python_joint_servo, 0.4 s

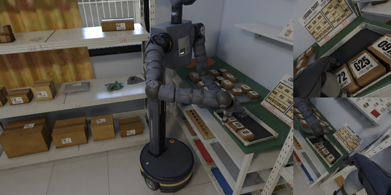R joints 56 49 -60 85 104 -61 -56, 559 -195 295, 3 13 -99, 23 96 14, 96, tips 15 -12 123, 21 106 124, 4 106 125, -13 107 122, -28 104 102. L joints 13 6 -41 79 -24 -90 99, 470 142 43, 0 1 -100, -52 -85 -1, 69, tips 15 -2 125, 21 -85 125, 4 -85 126, -12 -85 122, -27 -88 110. Torso joints 923. Base. Camera 807 -1077 940, -60 61 -52, 73 68 -4
right.servo_j([0.969, 0.854, -1.050, 1.476, 1.816, -1.073, -0.983])
right.gripper.move(0.096)
right.move_thumb(0.015, -0.012, 0.123)
right.move_index(0.021, 0.106, 0.124)
right.move_middle(0.004, 0.106, 0.125)
right.move_ring(-0.013, 0.107, 0.122)
right.move_little(-0.028, 0.104, 0.102)
left.servo_j([0.223, 0.107, -0.714, 1.376, -0.421, -1.569, 1.720])
left.gripper.move(0.069)
left.move_thumb(0.015, -0.002, 0.125)
left.move_index(0.021, -0.085, 0.125)
left.move_middle(0.004, -0.085, 0.126)
left.move_ring(-0.012, -0.085, 0.122)
left.move_little(-0.027, -0.088, 0.110)
torso.move(0.923)
base.move(0.000, 0.000, 0.000)

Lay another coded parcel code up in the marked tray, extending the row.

right.servo_j([0.969, 0.853, -1.050, 1.474, 1.816, -1.073, -0.984])
left.servo_j([0.224, 0.105, -0.714, 1.370, -0.422, -1.564, 1.722])
left.gripper.move(0.075)
left.move_thumb(0.015, 0.002, 0.126)
left.move_index(0.021, -0.089, 0.125)
left.move_middle(0.004, -0.089, 0.126)
left.move_ring(-0.012, -0.089, 0.122)
left.move_little(-0.027, -0.091, 0.108)
